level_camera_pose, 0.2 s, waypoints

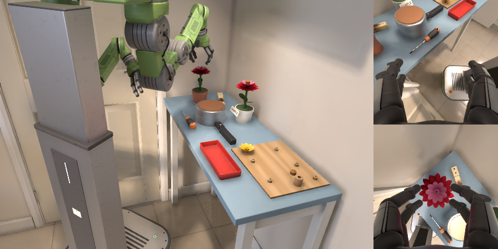R 83 397 1452, 9 94 32, 94 3 -34, 58, tips 18 -37 147, 18 37 146, -18 37 146, -18 -37 146. L -180 494 1270, 58 73 -36, -50 -2 -86, 126, tips 18 74 147, 18 -74 147, -18 -74 147, -18 74 147. Base. Camera 644, 1 48 88, 100 -2 0
R521599613509594532594503466058t500500500i500500500m500500500r500500500 L455624568558573464450498414126t500500500i500500500m500500500r500500500 B500500500

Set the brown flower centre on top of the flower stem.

R524599610509594532594503466047t500508500i500492500m500492500r500508500
